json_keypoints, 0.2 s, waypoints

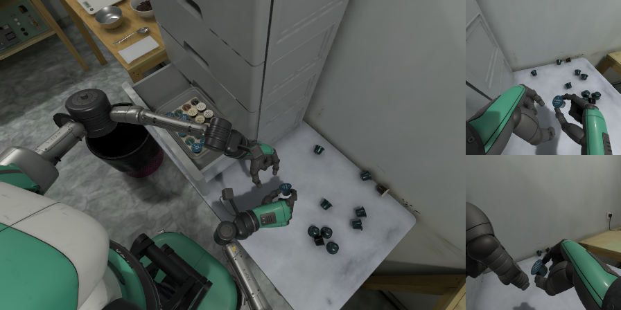R 497 -176 124, 81 8 -58, 37 -83 42, 12, tips 15 29 124, 16 66 125, 7 44 63, -10 43 56, -22 42 51. L 488 -115 166, -27 -46 -84, -96 19 21, 32, tips 15 -15 125, 15 -79 125, 6 -44 74, -10 -40 66, -22 -39 60. Base. Camera 235 -205 850, 33 28 -90, 60 -80 -3
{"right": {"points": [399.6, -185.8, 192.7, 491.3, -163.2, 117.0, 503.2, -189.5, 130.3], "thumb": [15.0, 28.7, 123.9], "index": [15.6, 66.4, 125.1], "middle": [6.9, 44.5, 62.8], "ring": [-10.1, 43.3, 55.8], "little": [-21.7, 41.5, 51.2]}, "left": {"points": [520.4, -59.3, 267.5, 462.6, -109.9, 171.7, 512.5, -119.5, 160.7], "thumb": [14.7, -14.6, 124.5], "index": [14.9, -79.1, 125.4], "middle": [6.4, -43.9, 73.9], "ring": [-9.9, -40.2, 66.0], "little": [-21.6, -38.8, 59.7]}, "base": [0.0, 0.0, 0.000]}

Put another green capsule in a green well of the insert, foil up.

{"right": {"points": [388.7, -175.8, 188.9, 485.5, -155.3, 120.3, 493.4, -171.2, 129.6], "thumb": [15.4, 38.9, 122.0], "index": [16.9, 56.2, 122.7], "middle": [6.9, 44.5, 62.7], "ring": [-10.2, 43.6, 55.5], "little": [-21.0, 40.6, 52.0]}, "left": {"points": [534.1, -78.4, 261.6, 475.3, -133.0, 168.6, 525.3, -139.7, 155.5], "thumb": [14.8, -14.6, 124.5], "index": [14.9, -79.3, 125.4], "middle": [6.4, -44.0, 73.4], "ring": [-9.9, -40.5, 66.4], "little": [-21.4, -38.8, 59.7]}, "base": [0.2, 0.2, 0.000]}
